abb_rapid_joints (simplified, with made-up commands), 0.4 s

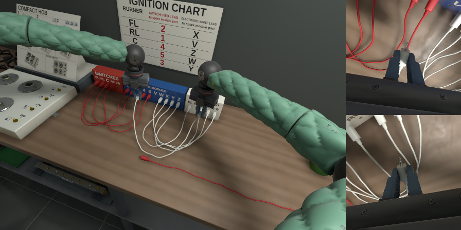R joints 85 47 -92 94 -95 84 -117, 842 -276 119, 0 0 -100, -27 -96 0, 14. L joints 96 25 -109 88 96 -74 73, 853 35 119, 0 0 -100, 20 -98 0, 14. Torso joints 842. Base. Camera 231 -292 663, 71 16 -69, 29 -96 7
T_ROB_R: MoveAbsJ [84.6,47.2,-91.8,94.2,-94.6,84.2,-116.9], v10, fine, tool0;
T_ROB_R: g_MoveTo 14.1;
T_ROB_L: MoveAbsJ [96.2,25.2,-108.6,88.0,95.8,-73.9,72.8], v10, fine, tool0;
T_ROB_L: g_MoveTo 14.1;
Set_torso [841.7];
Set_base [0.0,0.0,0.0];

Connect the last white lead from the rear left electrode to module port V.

T_ROB_R: MoveAbsJ [82.0,38.6,-92.2,81.0,-95.9,81.0,-134.5], v300, fine, tool0;
T_ROB_R: g_MoveTo 0.2;
T_ROB_L: MoveAbsJ [91.2,16.7,-107.9,72.7,95.3,-72.4,53.6], v300, fine, tool0;
T_ROB_L: g_MoveTo 0.1;
Set_torso [840.9];
